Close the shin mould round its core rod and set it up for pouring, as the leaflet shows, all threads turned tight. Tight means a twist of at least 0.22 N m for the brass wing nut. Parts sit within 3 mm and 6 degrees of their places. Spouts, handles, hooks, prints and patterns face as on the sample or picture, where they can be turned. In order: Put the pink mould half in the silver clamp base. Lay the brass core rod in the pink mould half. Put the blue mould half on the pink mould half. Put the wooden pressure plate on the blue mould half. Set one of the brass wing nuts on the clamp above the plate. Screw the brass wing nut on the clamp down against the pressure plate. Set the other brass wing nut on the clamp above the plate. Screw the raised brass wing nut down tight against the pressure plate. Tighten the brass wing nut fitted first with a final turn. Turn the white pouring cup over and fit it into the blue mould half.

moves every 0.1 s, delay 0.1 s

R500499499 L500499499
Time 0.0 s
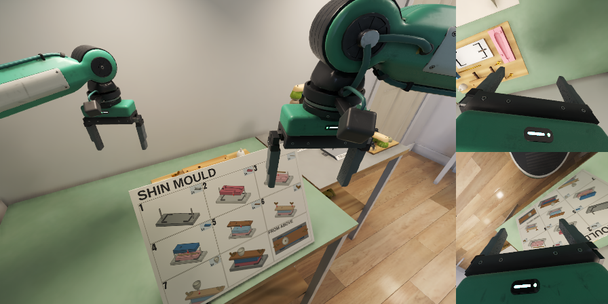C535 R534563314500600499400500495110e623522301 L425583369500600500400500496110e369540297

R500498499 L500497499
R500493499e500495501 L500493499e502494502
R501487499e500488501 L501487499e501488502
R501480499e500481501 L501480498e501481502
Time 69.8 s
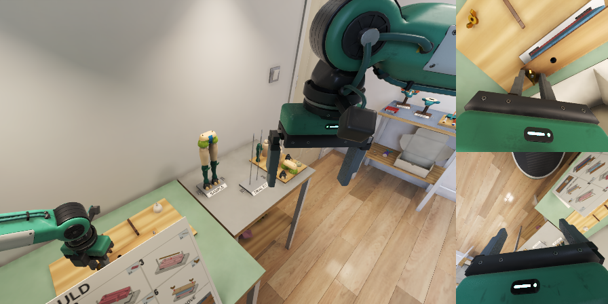C535 R534563314500600499400500495110e624522301 L403664329500600499600500497030e347565269

L496481501500491500500e499493496
L492487504500483500500e499495497
L489495507500474500500
L485499509500466500500
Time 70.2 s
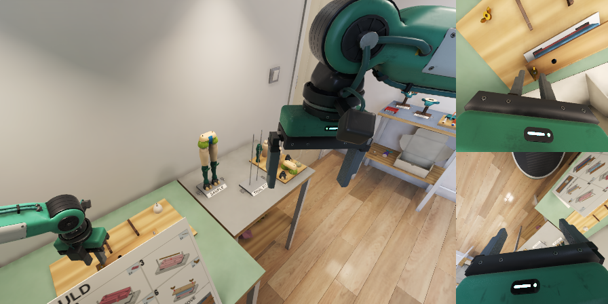C535 R534564314500600499400500495110e624522302 L400659330500600499599500514030e346563267

L483499509500461500497
L482499510500459500500
L483499510500459501500e500500502
L483499511500459501500e501498503
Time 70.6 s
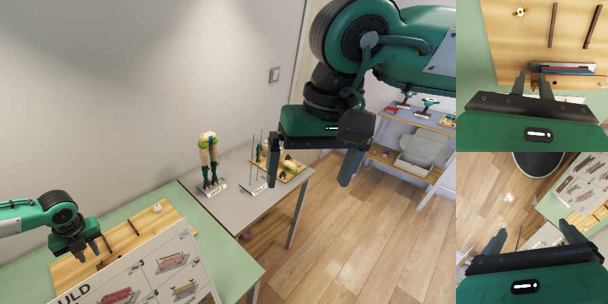C535 R534563314500600499400500495110e624522301 L393659334500600499576500565027e346564265

L483501511500459500500e501499503
L482504511500459500500
L482507510500459500500
L482511510500459501500
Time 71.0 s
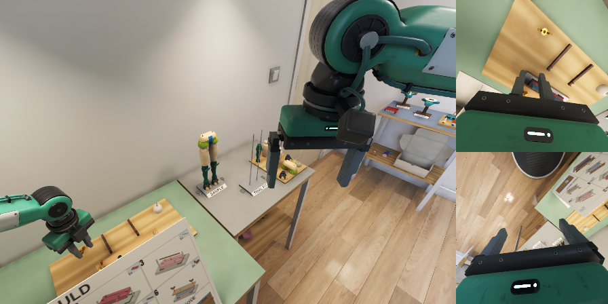C535 R534564314500600499400500495110e624522301 L384661339501600499520501598027e346564266

L482514510500459501500
L483517511500459500500e505506511
L483519510500459500500e506504513
L483518510500459500500
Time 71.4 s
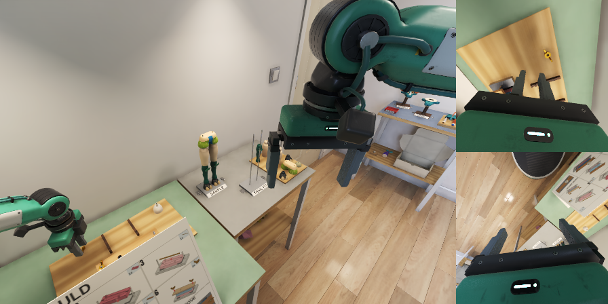C535 R534563314500600499400500495110e624522301 L377668344500600499461501592027e347567269

L483516510500460501500
L483513509500463501500
L486509509500468500500
L490505506500476500500
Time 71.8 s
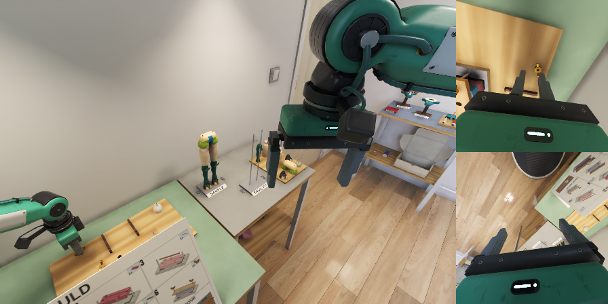C535 R534563314500600499400500495110e624522301 L370674347500600499423501564027e349569272

L495503503500485500500
L498501501501493501500
hold
L501498499
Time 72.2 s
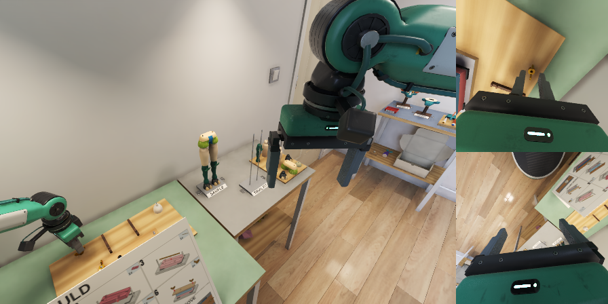C535 R534563314500600499400500495110e624522301 L368675349500600499412500548027e349571273

hold
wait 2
L501503499500500500500
L501508498500499500500e504503508
L501511498e504504507
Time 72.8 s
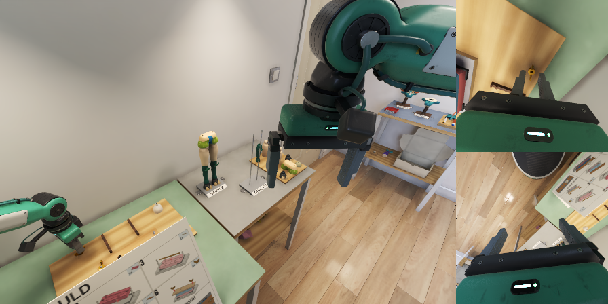C535 R534563314500600499400500495110e624522301 L368676349500600499412500548027e349571273

L501509499e504504507
L501507499
L501506499
hold
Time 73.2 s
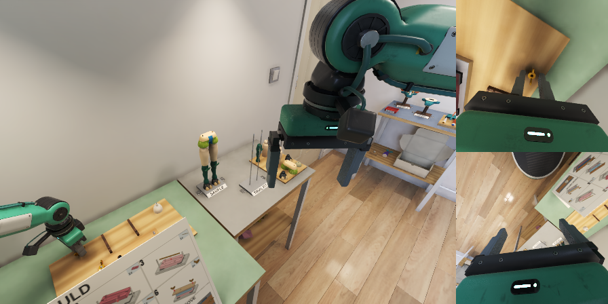C535 R534563314500600499400500495110e624522301 L368681349500600499412500547027e351572275

hold
hold
L500499499500500500481
hold
